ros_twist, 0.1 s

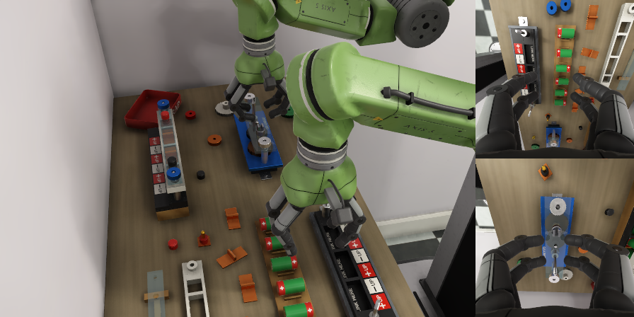R 423 -193 106, -1 0 -100, 100 6 -1, 27, tips 19 -22 130, 18 21 131, -18 22 130, -18 -22 131. L 421 166 150, -1 0 -100, 100 1 -1, 56, tips 18 36 147, 18 -36 147, -18 -36 147, -18 36 147. Base. Camera 587 585 683, -11 -74 -66, -98 17 -3

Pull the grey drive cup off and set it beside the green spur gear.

right_twist: {linear: {x: 0.003, y: -0.001, z: -0.079}, angular: {x: 0.02, y: -0.03, z: -0.07}}
right_gripper: {position: 0.027}
right_thumb: {thumb_x: 0.000, thumb_y: 0.000, thumb_z: 0.000}
right_index: {index_x: 0.000, index_y: 0.000, index_z: 0.000}
right_middle: {middle_x: 0.000, middle_y: 0.000, middle_z: 0.000}
right_ring: {ring_x: 0.000, ring_y: 0.000, ring_z: 0.000}
left_twist: {linear: {x: -0.004, y: 0.002, z: 0.001}, angular: {x: 0.00, y: 0.00, z: 0.00}}
left_gripper: {position: 0.056}
left_thumb: {thumb_x: 0.000, thumb_y: 0.000, thumb_z: 0.000}
left_index: {index_x: 0.000, index_y: 0.000, index_z: 0.000}
left_middle: {middle_x: 0.000, middle_y: 0.000, middle_z: 0.000}
left_ring: {ring_x: 0.000, ring_y: 0.000, ring_z: 0.000}
cmd_vel: {linear: {x: 0.000, y: 0.000}, angular: {z: 0.00}}
